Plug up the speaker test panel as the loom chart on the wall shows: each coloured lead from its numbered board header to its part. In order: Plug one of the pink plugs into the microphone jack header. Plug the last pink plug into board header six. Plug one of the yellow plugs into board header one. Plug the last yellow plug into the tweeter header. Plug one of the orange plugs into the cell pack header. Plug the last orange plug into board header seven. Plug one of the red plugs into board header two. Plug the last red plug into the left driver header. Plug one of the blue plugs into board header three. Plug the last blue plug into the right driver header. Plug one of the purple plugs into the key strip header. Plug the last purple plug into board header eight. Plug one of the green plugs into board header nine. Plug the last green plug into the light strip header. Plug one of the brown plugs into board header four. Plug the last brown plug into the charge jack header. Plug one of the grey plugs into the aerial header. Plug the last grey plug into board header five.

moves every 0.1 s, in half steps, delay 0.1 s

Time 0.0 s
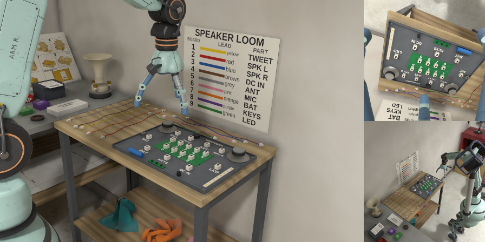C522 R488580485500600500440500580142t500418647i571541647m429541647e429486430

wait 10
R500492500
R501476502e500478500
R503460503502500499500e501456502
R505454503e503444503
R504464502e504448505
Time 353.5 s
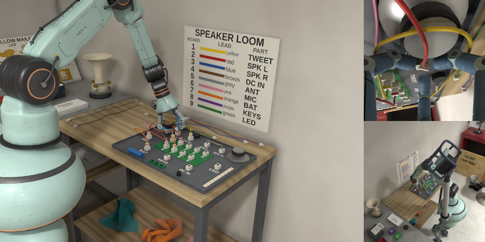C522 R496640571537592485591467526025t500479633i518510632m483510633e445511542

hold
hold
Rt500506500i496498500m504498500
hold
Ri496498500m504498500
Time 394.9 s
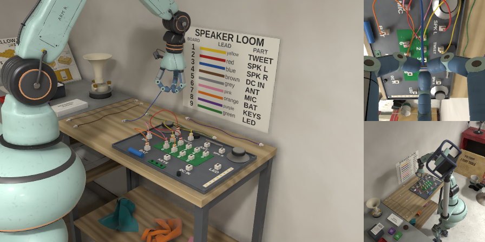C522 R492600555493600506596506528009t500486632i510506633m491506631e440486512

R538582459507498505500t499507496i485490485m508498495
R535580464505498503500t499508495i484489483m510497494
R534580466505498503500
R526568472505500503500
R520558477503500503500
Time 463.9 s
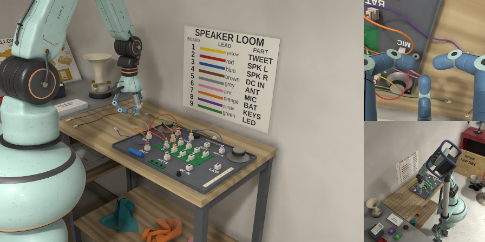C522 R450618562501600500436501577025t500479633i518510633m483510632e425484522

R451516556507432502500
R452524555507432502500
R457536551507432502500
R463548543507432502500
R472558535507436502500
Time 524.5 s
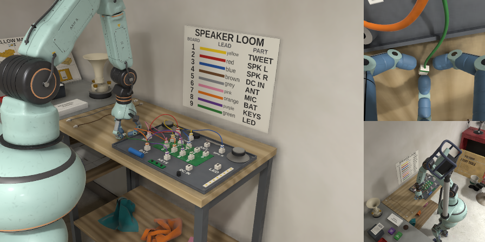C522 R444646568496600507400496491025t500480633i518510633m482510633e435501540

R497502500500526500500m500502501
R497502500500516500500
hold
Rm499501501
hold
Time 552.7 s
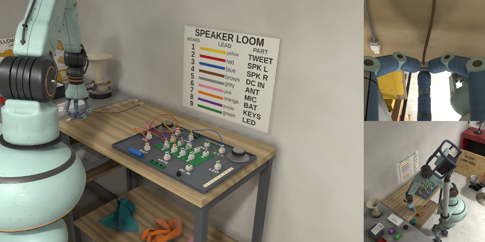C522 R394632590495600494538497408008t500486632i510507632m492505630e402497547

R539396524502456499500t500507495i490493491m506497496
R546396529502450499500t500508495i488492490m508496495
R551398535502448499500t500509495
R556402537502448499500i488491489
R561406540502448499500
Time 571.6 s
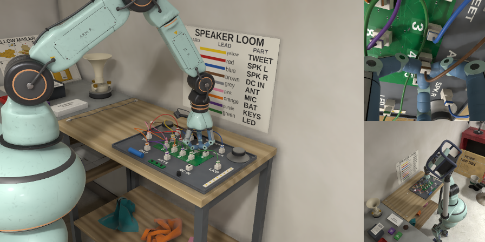C522 R515641533501600500587499550002t500489631i505510631m495502629e467509513

R497508503
R497508503500496500500
R495508504497494497500
R498508504497498497500
R497508503504508499500i490485488
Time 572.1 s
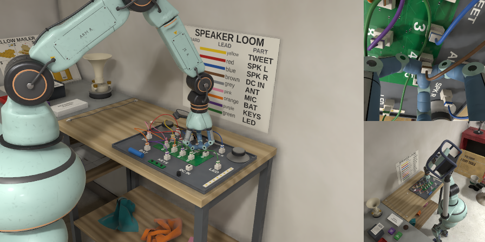C522 R515641533502600499585499552001t500489630i501510629m496501629e466509514

R497508503506510500500
R500508503500500503500t500512493
R501508504495494504500
Rt500496503i502491503m497503503
hold
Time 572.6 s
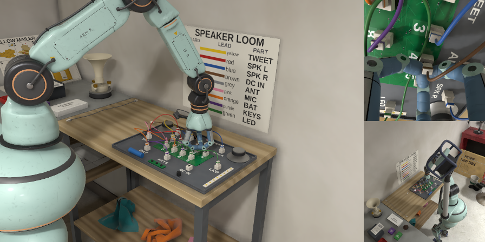C522 R515642533500600500586499550001t500490630i500510630m495500629e467510513

hold
Ri501491501
R497506500t500493501i516502501m490509502
R500504500t500492501
Rt500492502i516503501
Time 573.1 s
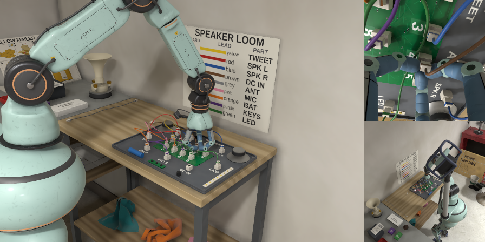C522 R516642533501600500586500551014t500483631i509508631m486506632e467510513

Rt500494502i511502501m497504500
R500500500t500499501i509501502
R500496500t500502500
R498492501500506500500i505501502
R495488504500516500500i499500500
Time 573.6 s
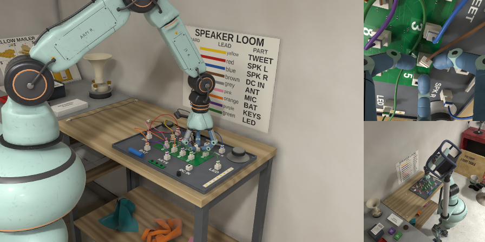C522 R516641533500600500587500549026t500480633i521510633m483509632e467509513

R495486507500522500500i497500500
R495484507500526500500i496500500
R497484505501520502500
R497486503
R500492500500502500500
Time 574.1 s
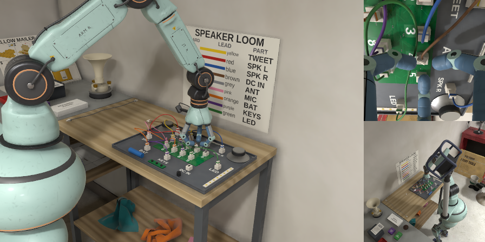C522 R514637534500600500594500533024t500480633i517510633m483509632e465507513

hold
hold
R500500500
hold
R499500498503506497500
R497502500510514494500
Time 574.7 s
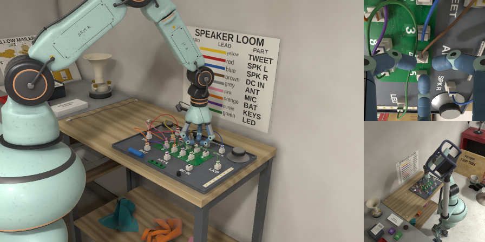C522 R514636534501600501595499531023t500480633i517510633m483509632e464506513

R496504498516520491500
R496506498519524489500
R496508498519526489500
R499510498518522490500
R499510498513518491500
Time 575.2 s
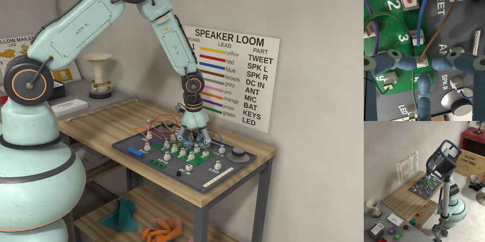C522 R514638535512598516599486509023t500480633i517510633m483510632e463503510

R499510498506512495500
R500508500503506497500
Rt500501499
hold
hold
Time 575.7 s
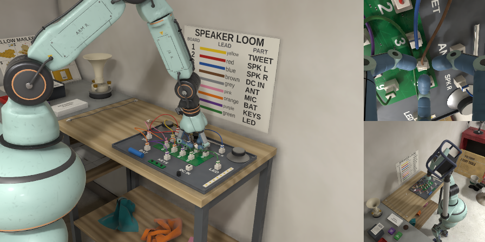C522 R514640534516597519599484503023t500481632i517510633m483510632e464504509

R497500500
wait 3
Rt500504500i496497500m504498500
hold
Rt500504501i496497500m504498500
Rt500504501i495497500m504498500
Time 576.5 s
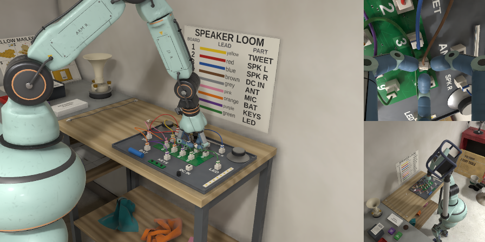C522 R513640534516597519599484503016t500484632i514508633m486508633e464503509

Rt500499500i499500500m504498500
Rt500500499i499499499m501500500
R500502500t500505497i493496496m505497497
Rt500509495i489493492m508495493
Rt500510494i486492490m511493491
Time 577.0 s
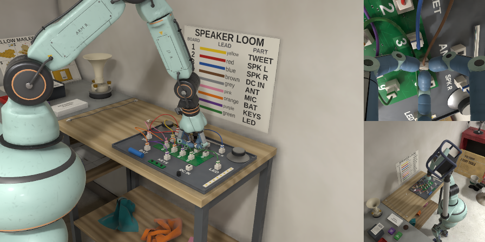C522 R513640534516597519599484503009t500486632i511507633m491506631e464503509

hold
Rt500509495
Rt500506497i491494494m506496496
hold
hold
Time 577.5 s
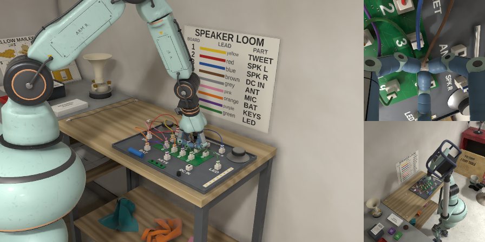C522 R513640534516597519599484503008t500487632i510507632m492505631e464503509

R498492504499490508500i493494495m505497496
R495486507497478518500t500505498m504497497
R492492509494472527500i494495496m503498497
R491502511491470529500t500504498i495495496m502499498
R492514507491476523500i495495497
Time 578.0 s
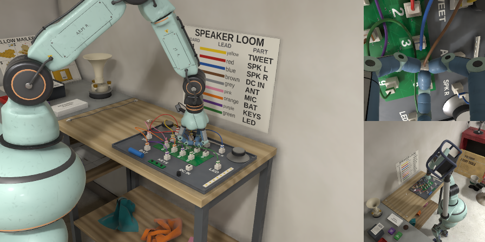C522 R512638536498599517598499520008t500487632i510508633m492505631e466507510

R497518503493484514500
R502512499497492505500t500503498i496496497
R505502496
R506496495497500497500m502499498
R506496495496500495500
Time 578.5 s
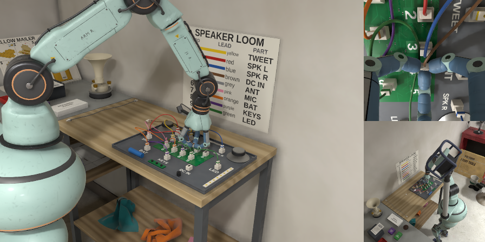C522 R511641536488599512595508530008t500487632i510508633m492505632e469510511

R506496495
R506498495497500497500
R506498495496500495500
R505498496496500495500t500505498i494495496m501499500
R505498496496500495500i493494495m502499499
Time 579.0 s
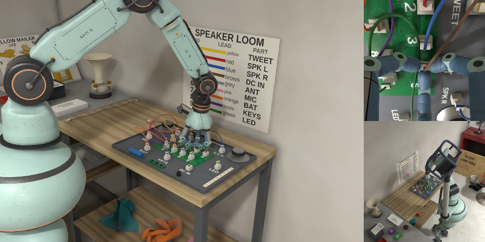C522 R513640535492599508595505530008t500486633i511508633m493504630e468509511

R505498496t500505497
R503498497497500497500
Rt500506497
R498500501
R495498504
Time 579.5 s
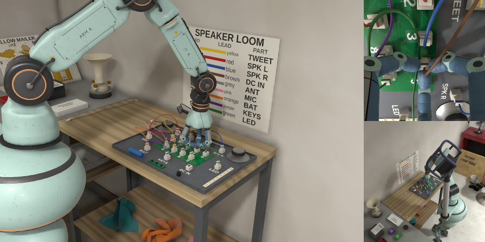C522 R513639534494600506595504530007t500486633i511509634m494503629e467509512

R495496504t500505497i494494496
R498492501i495494496m499500501
R502490499
R505488496m500500501
R506492495
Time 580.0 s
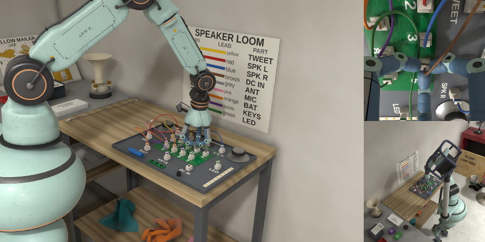C522 R513638535494600506595504530007t500487633i510509633m494503630e466507511

R508496493
R508498493
R505498493m501500499
R502500496
Ri495493496
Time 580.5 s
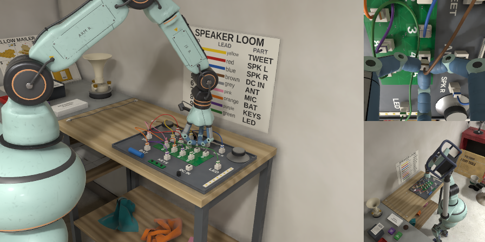C522 R514636533494600506595504530007t500487633i509509633m494504630e466507510

Rt500505497
Rm501499500
Ri495493495
R500502503503490497500
R500502503506480495500m501499499
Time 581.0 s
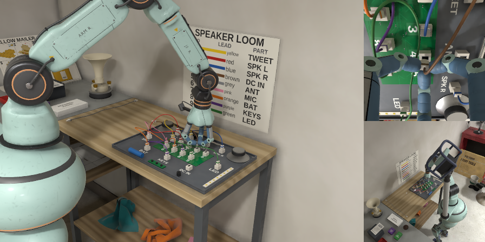C522 R514637533494600507595503531006t500487633i509509634m494503630e466507510

R498504501505486496500
R500506500i494493495
Rt500506496
hold
hold
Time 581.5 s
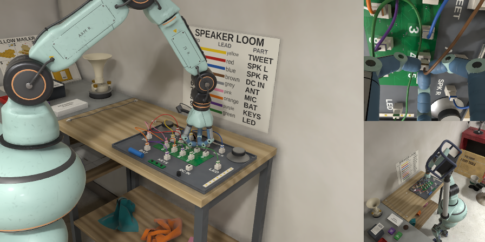C522 R514638533496600509592500538006t500487633i509509634m494503630e467507510

R498500501500498500500
R500500503500496500500
R501502502
hold
hold
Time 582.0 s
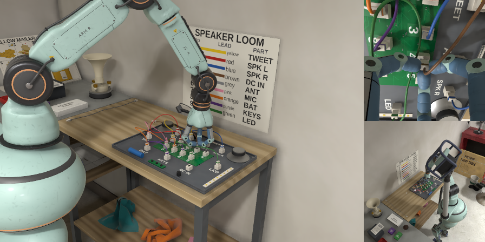C522 R514638534496600509592500540006t500487633i509509634m494503630e467508510

hold
R499500498
R500500497
R502502499
R500504500
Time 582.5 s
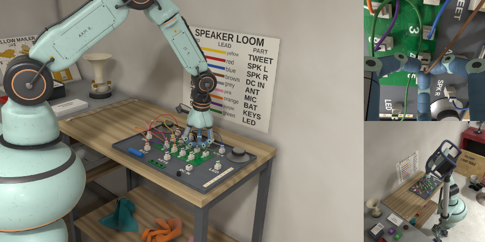C522 R515638533496600509592500540006t500487633i509509633m493503630e467508510

hold
hold
hold
R500500500503500503500
R500500503505500506500
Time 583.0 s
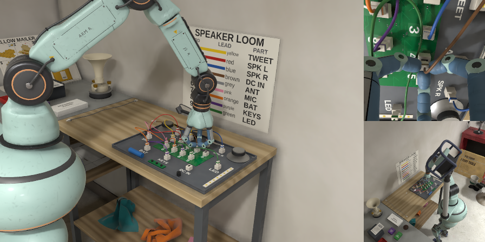C522 R514638533496600509592501540006t500487633i509509633m493503630e467508510

R501502502505500506500
R500502500504500505500
R499504498
hold
R500504500
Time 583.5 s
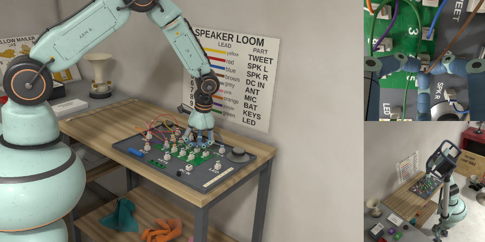C522 R514638534492599512592503540006t500487633i509510633m493503630e468509509

hold
hold
R500502497504500505500
R500502497508500509500
R502502499509500511500
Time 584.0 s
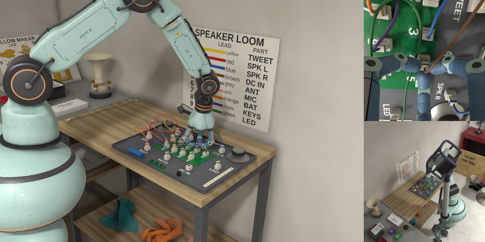C522 R514639533490598514592504540006t500487633i509510633m493503630e469510508

R502502499509500511500
R502504499
hold
hold
hold
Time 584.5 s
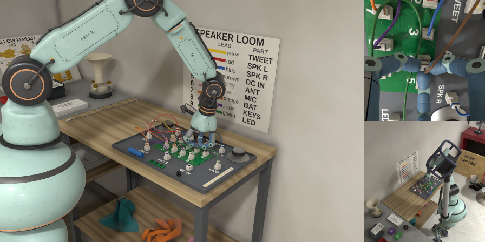C522 R515639533484597519591507540006t500487633i509510633m493503630e471512507

R500502500
hold
hold
R501504502
hold
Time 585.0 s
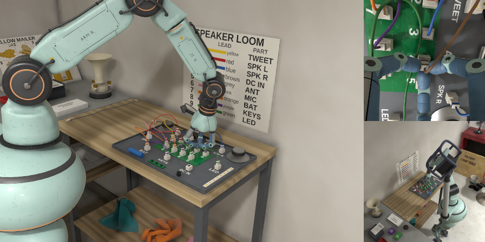C522 R515639533484597519591507540006t500487633i509510633m493503630e471512507

R500506500
hold
hold
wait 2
Rt500507496i493492494m504498498
Rt500510494i489489490m508496494
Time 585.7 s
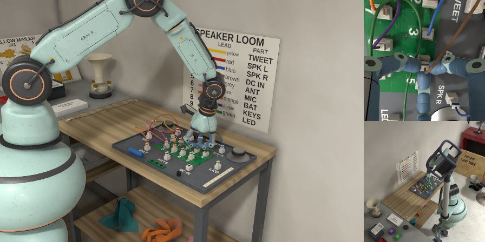C522 R515639533484597519591507540006t500487633i509510633m493503630e471512507

Rt500512493i487488489m510495493
hold
R501502502t500511493
Ri488488489m508495494
Ri488489489m508496494
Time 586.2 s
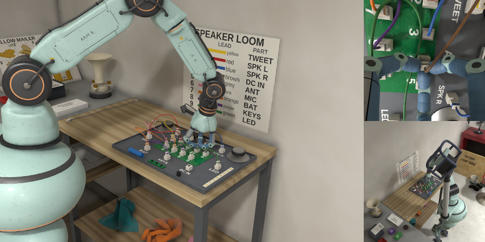C522 R515639533484597519591507540006t500487633i509509634m494503630e471512507

Rt500510494i489489490m507496495
Ri490490491
Rt500509494m506497495
Rm506497496
Rt500509495i491490492
Rt500510494i489489491m507496495
Rt500512492i487488487m509495492
R501504502502502499500i486488487m510495492
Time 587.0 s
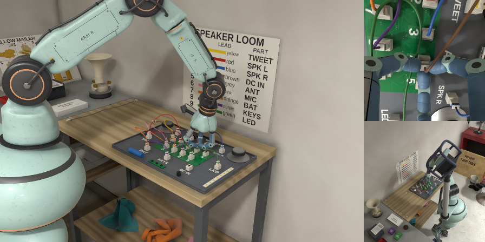C522 R515639533484597519591507540006t500487633i509509634m494503630e471512507

hold
R500504500500502500500
hold
R502504499500502500500
R502504499500504500500
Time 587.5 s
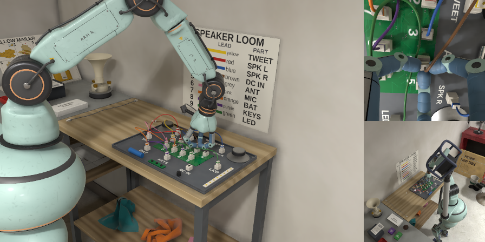C522 R515639534484597520592507539006t500487633i509509634m494503630e471512507

hold
hold
R502504499501500502500
R502506499503502503500
hold
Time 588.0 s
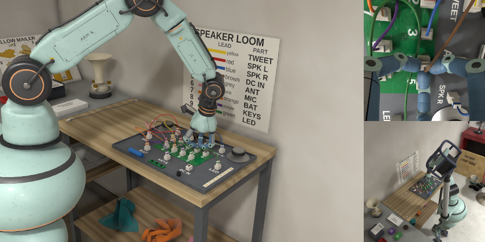C522 R515639533484596521593507537006t500487633i509509634m494503630e472512506

hold
R500508500500502500500
hold
R502508499
hold
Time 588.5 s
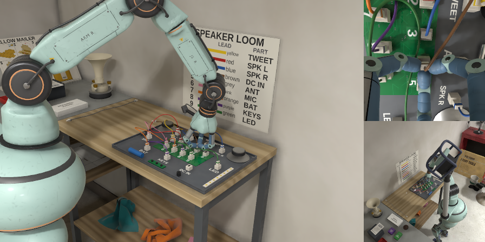C522 R515639534484596522593508536006t500487633i509510634m495503630e472512506

hold
hold
hold
hold
hold
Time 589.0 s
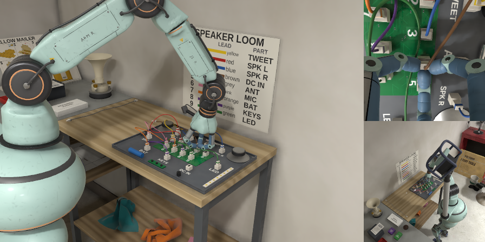C522 R515640533484596522593508536005t500487634i508510633m495503629e472512506

hold
R503504500497500497500
R504502499495500494500
R504502499495500494500
R504502499493500492500
R506502498493500492500
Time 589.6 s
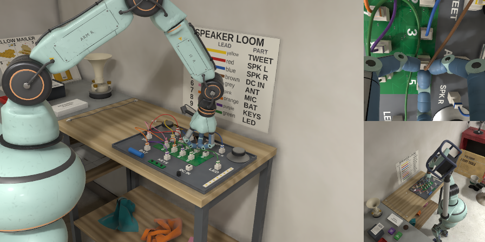C522 R515640533487597519593506536005t500486634i508510633m496502629e471511507

R506502498495500494500
hold
hold
R504504499t500514490i486487487m509495493
R504506499
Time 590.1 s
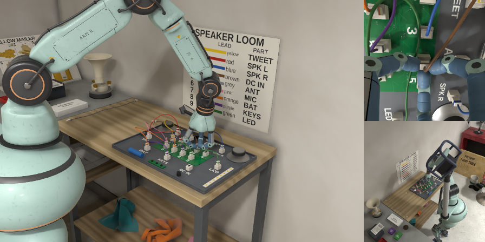C522 R515640533490598516593504536005t500486634i508510633m496502629e470510508

R506508498
R506512498
R505512496t500515490i485487486
R503512500
hold
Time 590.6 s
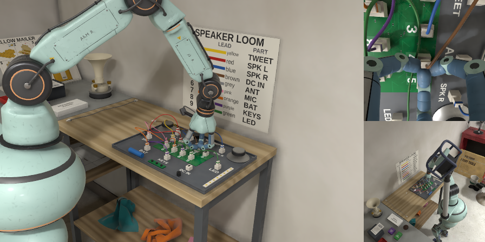C522 R516641533490598516593504536000t500488632i506509632m499500626e471511508

hold
R501502502i487489488m505497497
R502502499t500508494i492492492m501500500
R502500499t500501498i501497498m493504505
Rt500495500i507501500m487508507
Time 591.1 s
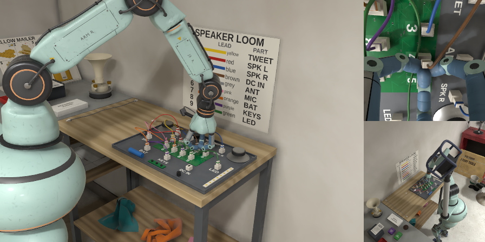C522 R516641532490598516593504536000t500488632i506509632m499501626e471511508

R501498502496502498500i509499501m487508507
R501494502492504497500t500496501i507500501
R497492503485506495500i505499501
R494494505478510490500i502500500
R495494507474512488500m499500500
